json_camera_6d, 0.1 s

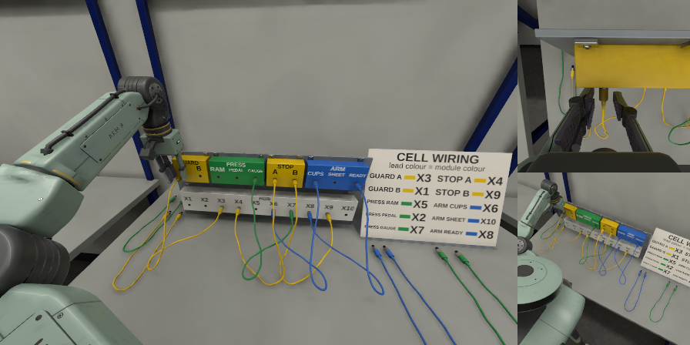R -259 9 550, 2 78 63, 100 4 -8, 30. Base. Camera 481, 0 -89 -46
{"arm": {"position": [-0.259, 0.009, 0.550], "rotation": [0.092, -0.630, 0.771, 0.996, 0.042, -0.084], "gripper": 0.030}, "base": [0.000, 0.000, 0.000]}

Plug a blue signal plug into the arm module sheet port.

{"arm": {"position": [-0.244, -0.001, 0.538], "rotation": [0.092, -0.630, 0.771, 0.995, 0.042, -0.085], "gripper": 0.030}, "base": [0.000, 0.000, 0.000]}
